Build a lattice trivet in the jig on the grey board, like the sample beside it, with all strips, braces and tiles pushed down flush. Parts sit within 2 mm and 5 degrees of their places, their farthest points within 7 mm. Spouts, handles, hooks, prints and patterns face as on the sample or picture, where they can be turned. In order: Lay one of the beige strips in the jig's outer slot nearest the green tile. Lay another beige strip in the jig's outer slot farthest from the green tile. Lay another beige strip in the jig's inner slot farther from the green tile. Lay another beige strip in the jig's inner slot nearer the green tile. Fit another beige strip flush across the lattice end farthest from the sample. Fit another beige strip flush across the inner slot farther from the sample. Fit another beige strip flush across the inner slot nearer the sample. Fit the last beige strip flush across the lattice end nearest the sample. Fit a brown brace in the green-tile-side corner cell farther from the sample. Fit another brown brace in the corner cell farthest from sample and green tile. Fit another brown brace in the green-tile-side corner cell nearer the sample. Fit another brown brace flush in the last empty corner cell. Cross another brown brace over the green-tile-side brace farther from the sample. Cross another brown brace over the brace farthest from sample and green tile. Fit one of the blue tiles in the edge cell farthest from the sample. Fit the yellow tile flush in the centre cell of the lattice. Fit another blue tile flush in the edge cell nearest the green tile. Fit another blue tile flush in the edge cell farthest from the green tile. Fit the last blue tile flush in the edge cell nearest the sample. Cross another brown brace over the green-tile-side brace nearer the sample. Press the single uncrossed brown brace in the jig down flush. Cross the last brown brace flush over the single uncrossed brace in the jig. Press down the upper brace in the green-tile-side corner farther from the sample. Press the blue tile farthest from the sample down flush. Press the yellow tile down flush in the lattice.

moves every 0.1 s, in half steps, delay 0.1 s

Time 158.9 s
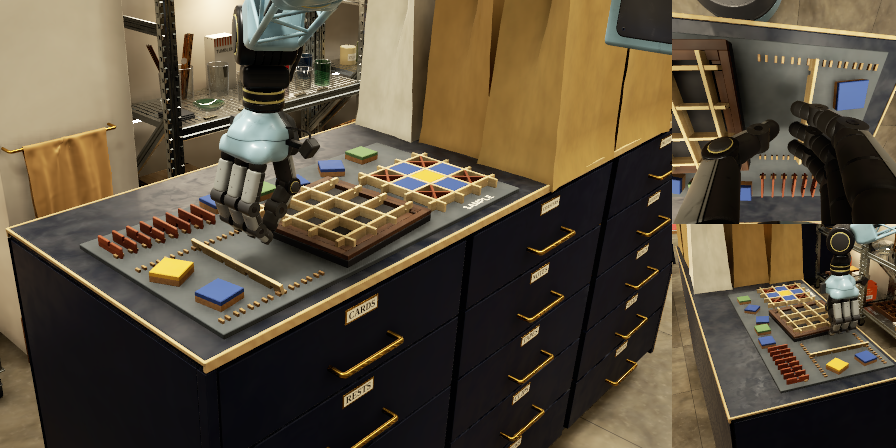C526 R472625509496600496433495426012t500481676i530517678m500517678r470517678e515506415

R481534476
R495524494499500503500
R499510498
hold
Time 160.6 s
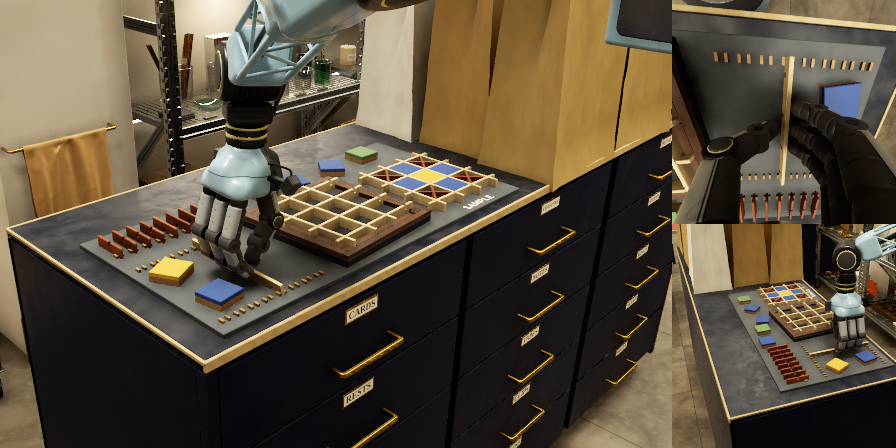C526 R469636505495600495432493427013t500481676i530517678m500517678r470517678e515512416

R500506500
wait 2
R499502498t500502501i500496500m500496500r500497501
Rt500504501i500494500m500494500r500496501
R498502496t500504500r500495500
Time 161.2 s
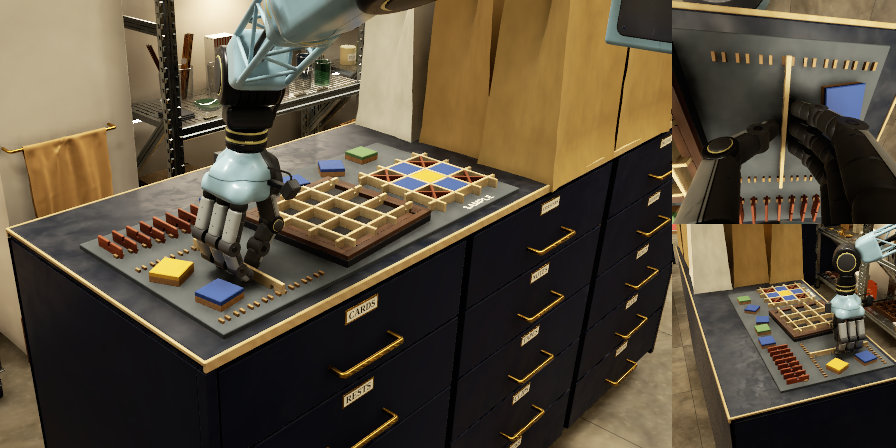C526 R469637505495600495432493427012t500481676i530517678m500516678r470517678e515512416

R496500497t500506500i500494500m500494500r500494500
R496488497t500506500i500494500m500494500r500494500
R501470502t500501500m500499500r500494500e501484493
R512448514t500508496i500496498m500495498r500496498e499474494
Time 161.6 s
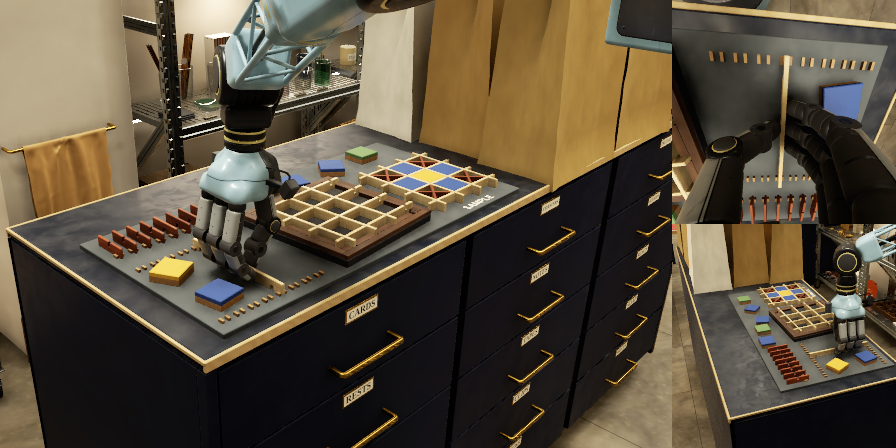C526 R468635505495600495432493427003t500484677i530510679m500510679r470511679e516511415

R525440528t500517492i500493496m500491496r500493496e496466500
R548454554498498501500t500524487i500489494m500488494r500491494e488474520
R567474578t500522489r500490495e481492541
R578492595t500522489i500488495m500487494r500489495e475504557
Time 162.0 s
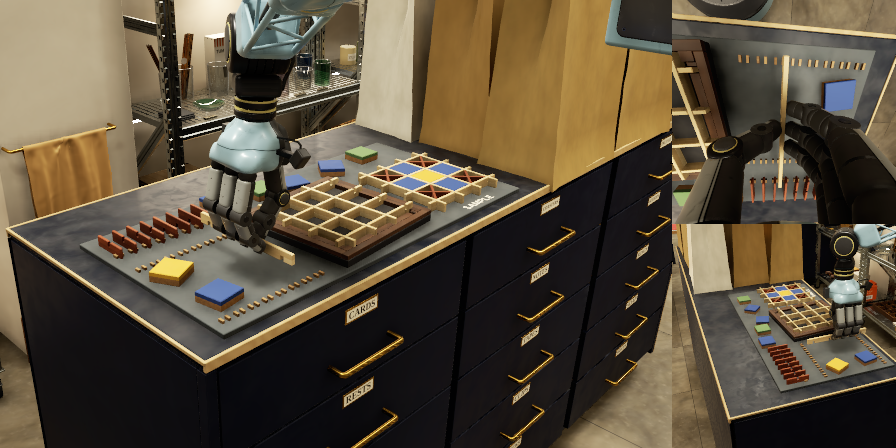C526 R475625512494600495432492427000t500486676i530509678m500510678r470510678e513506419

R580498596500498500500e474508565
R580500596e476516568
R582500595500498500500e478518572
R582500595498498501500e479520578
